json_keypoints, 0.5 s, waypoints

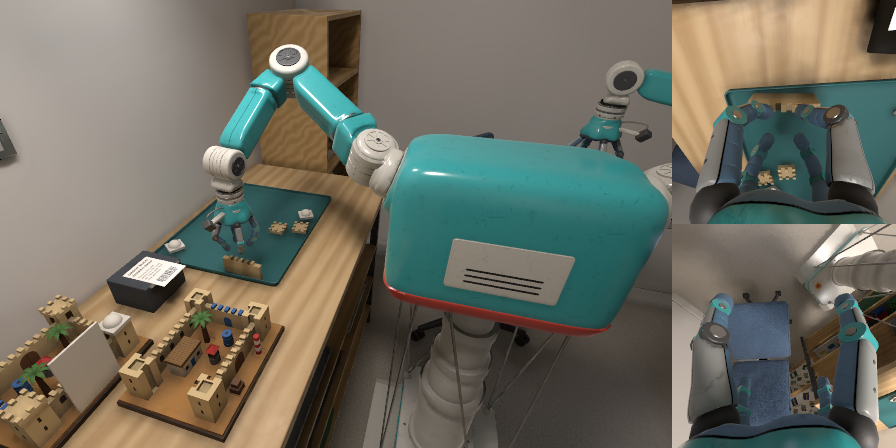R 345 -240 260, 0 0 -100, 0 100 0, 126, tips 0 -73 123, 72 0 123, 0 72 123, -72 0 123. L -29 578 103, 0 0 -100, -65 76 0, 38, tips 0 26 123, 25 0 123, 0 -25 123, -25 0 123. Base. Camera -661 158 632, 81 22 -54, 27 -96 1
{"right": {"points": [344.7, -239.7, 380.3, 344.6, -312.6, 260.3, 344.5, -166.5, 260.4], "thumb": [0.0, -72.6, 123.2], "index": [72.4, 0.0, 123.3], "middle": [0.0, 72.4, 123.3], "ring": [-72.4, 0.0, 123.3]}, "left": {"points": [-28.6, 577.8, 222.9, -47.8, 599.5, 103.0, -10.5, 555.7, 102.8], "thumb": [0.0, 25.8, 123.3], "index": [25.1, 0.0, 123.0], "middle": [0.0, -25.2, 122.8], "ring": [-25.3, 0.0, 123.0]}, "base": [0.0, 0.0, 0.000]}

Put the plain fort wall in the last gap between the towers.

{"right": {"points": [344.6, -239.7, 380.4, 344.5, -312.6, 260.4, 344.5, -166.5, 260.5]}, "left": {"points": [-26.7, 577.6, 173.9, -45.6, 599.6, 53.9, -8.5, 555.6, 53.8], "thumb": [0.0, 25.7, 123.3], "index": [25.4, 0.0, 122.8], "middle": [0.0, -25.1, 122.9], "ring": [-25.0, 0.0, 122.9]}, "base": [-0.1, 0.0, 0.000]}
